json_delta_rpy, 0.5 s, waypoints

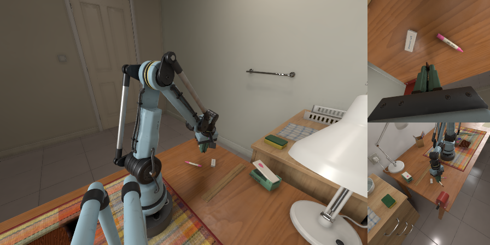R 287 233 58, 1 29 -96, -100 -4 -2, 8. Camera 24 -351 502, 24 87 -42, 96 -26 0

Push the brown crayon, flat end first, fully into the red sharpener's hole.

{"arm": {"position": {"x": -15.7, "y": 52.5, "z": 25.2}, "rotation": {"roll": 4.5, "pitch": -1.7, "yaw": -35.1}, "grip": 0.00}}
